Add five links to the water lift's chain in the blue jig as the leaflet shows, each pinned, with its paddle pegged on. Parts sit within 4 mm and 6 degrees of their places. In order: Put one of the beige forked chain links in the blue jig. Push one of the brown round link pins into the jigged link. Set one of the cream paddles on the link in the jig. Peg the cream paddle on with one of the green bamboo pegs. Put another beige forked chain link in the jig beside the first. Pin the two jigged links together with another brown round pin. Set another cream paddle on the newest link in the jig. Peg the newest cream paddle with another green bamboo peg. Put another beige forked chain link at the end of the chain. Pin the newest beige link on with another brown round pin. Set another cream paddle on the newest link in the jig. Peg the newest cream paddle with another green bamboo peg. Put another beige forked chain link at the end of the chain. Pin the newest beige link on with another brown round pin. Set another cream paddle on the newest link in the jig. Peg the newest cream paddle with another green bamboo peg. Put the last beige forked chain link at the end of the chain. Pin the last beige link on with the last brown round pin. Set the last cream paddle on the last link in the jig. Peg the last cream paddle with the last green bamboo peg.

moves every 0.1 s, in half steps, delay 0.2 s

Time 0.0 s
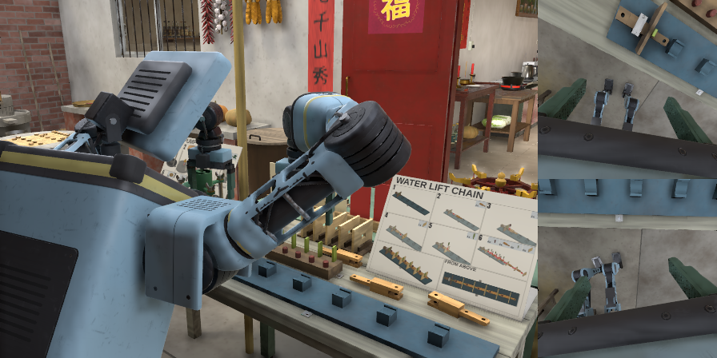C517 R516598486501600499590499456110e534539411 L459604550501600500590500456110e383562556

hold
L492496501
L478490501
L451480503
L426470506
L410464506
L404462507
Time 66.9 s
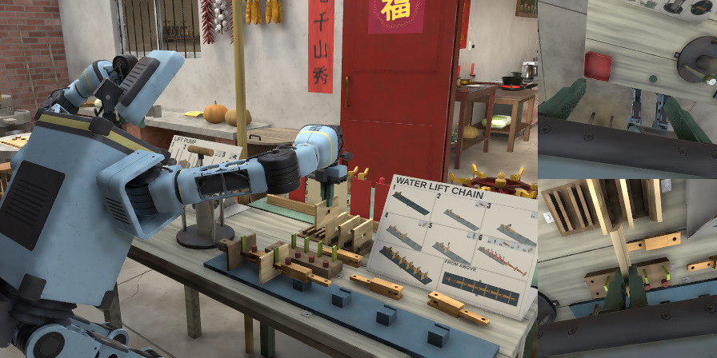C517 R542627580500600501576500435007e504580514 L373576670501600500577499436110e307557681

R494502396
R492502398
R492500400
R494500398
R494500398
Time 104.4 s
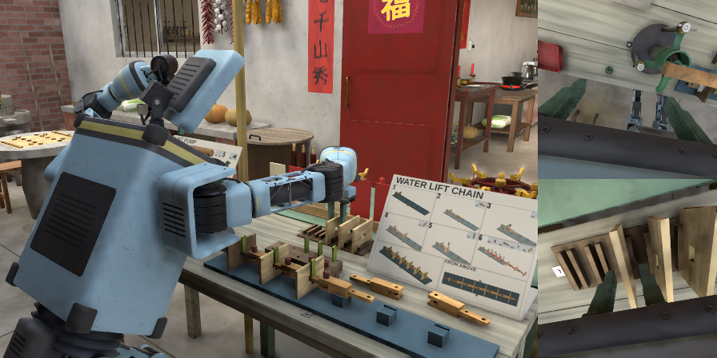C517 R554652611500600500576500435032e535592537 L414576637501600500577499436110e348558647

hold
hold
hold
hold
hold
hold
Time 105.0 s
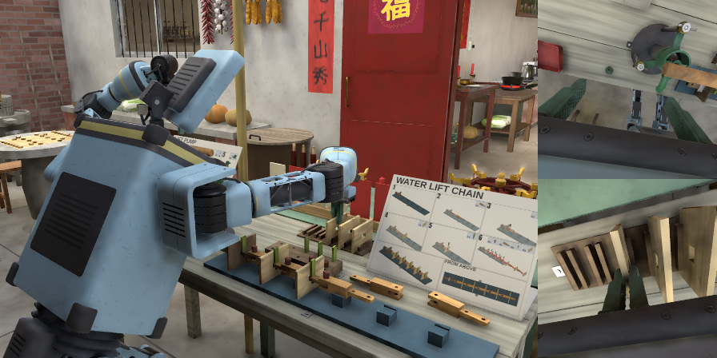C517 R554652611500600500576500435007e535592537 L414576637501600500577499436110e348558647

hold
R500484500
R500464500
R501438496e501460494
R499418490
R502410470
R504422446
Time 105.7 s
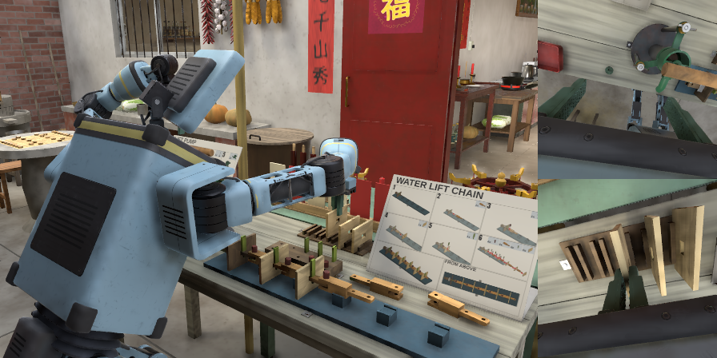C517 R555639610500600500576500435007e535585536 L415576637501600500577499436110e348557647

R507452422
R507480406
R506496398
R506500396e525498396
R506502396
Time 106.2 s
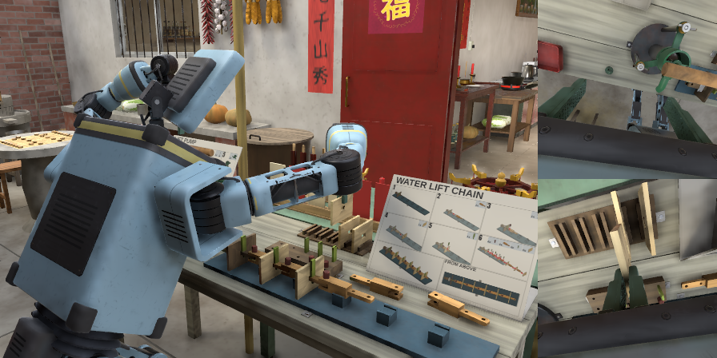C517 R556627589500600501576500435007e544580513 L415576637501600500577499436110e348558647

R506502396
R506500396
R506502396
R506502396
R506500396
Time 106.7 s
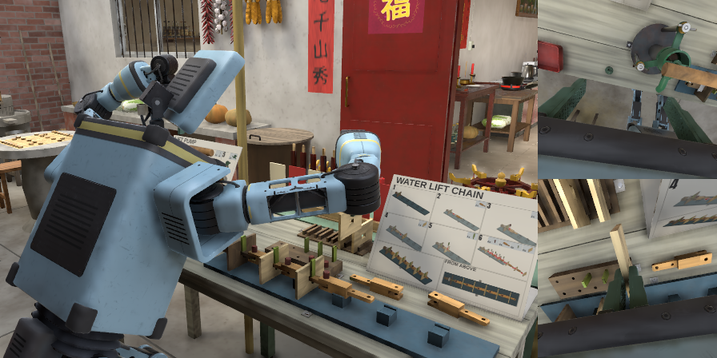C517 R558627560500600501576500435007e547582484 L415576637501600500577499436110e348558647

R508500398
R508502398
R506502398
R506500398
R506500398
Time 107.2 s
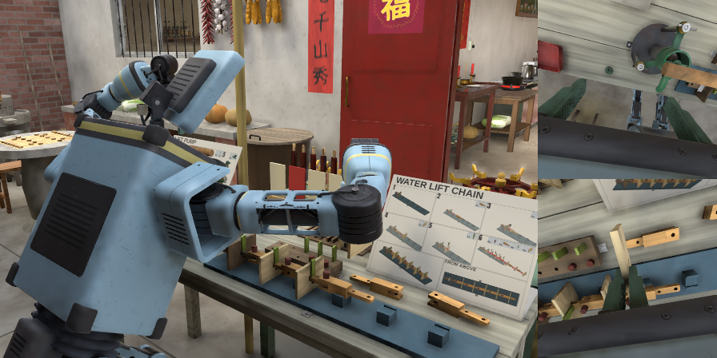C517 R560627532500600501576500435007e540587458 L415576637501600500577499436110e348558647

R506500396
R508500396
R508506400
R506524412e449524444 Le498500500
R504542428e454526455
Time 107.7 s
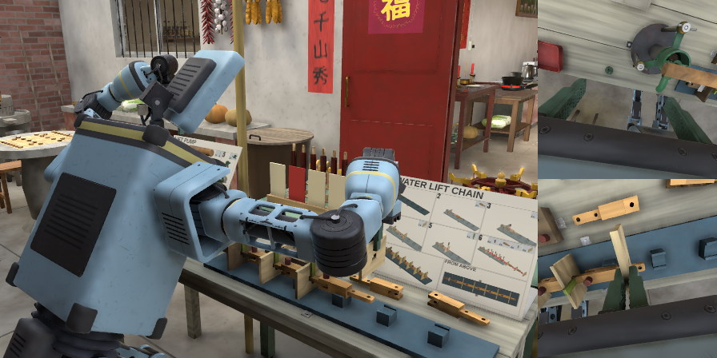C517 R562627506500600500576500435007e530591441 L414576637501600500577499436110e348558647

R502544456
R500536484
R500520498
R502506500
hold
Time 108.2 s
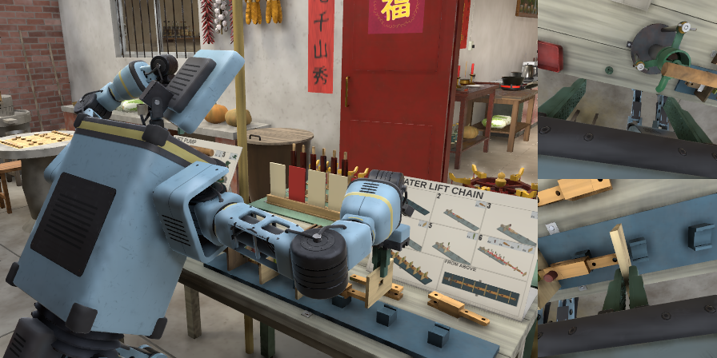C517 R563637492500600500576500435007e520596430 L414576636501600500577499436110e348558647

hold
R496516499
R494536501
R494548501
R496552501
R493538505
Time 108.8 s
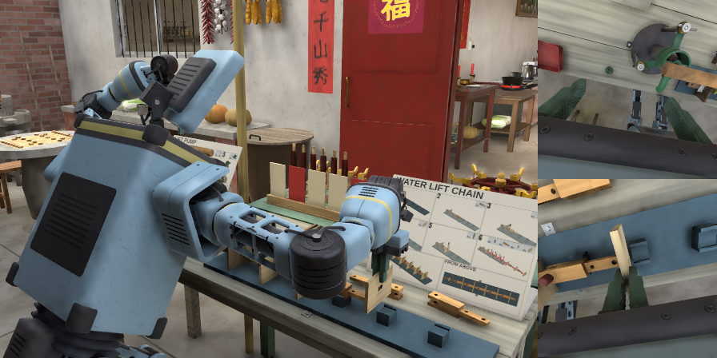C517 R562643493500600500576500435007e519596430 L414576637501600500577499436110e348558647

R486520510
R482506516
R479502517
R472500524
R465500532e507502507
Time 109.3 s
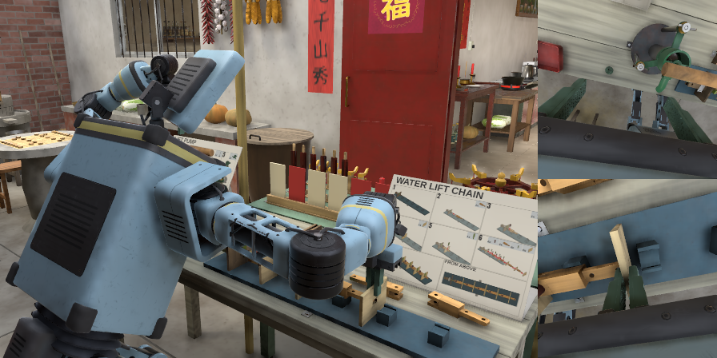C517 R559650495500600500576500435007e519596430 L414576637501600500577499436110e348558647

R463500535e511504510
R463500531
R473500522
R484500514
R493500507
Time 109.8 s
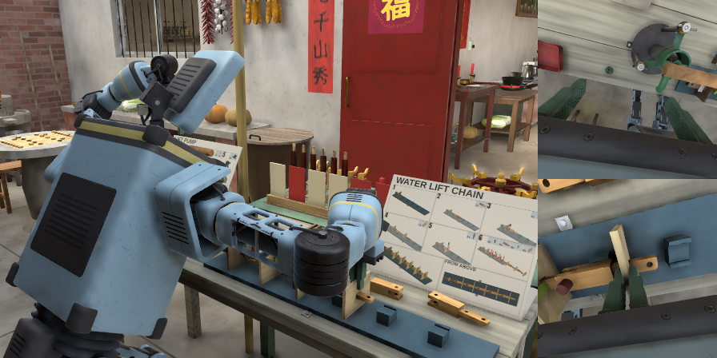C517 R549650503500600500576500435007e521596432 L414576637501600500577499436110e348558647

hold
hold
hold
R500500500500502500514
hold
hold
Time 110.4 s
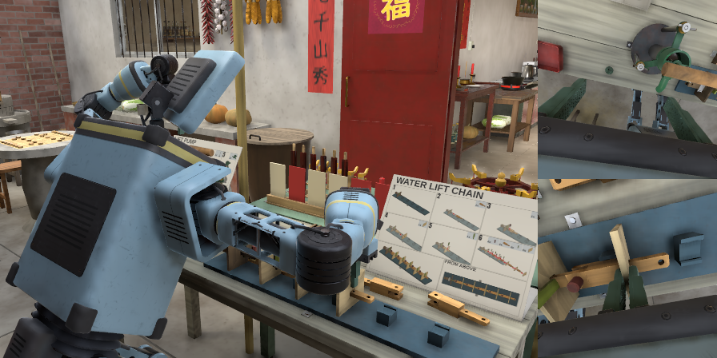C517 R548650505500600500576500435007e522595432 L414576637501600500577499436110e348558647

hold
hold
hold
R500484500
R498462502
R496438514
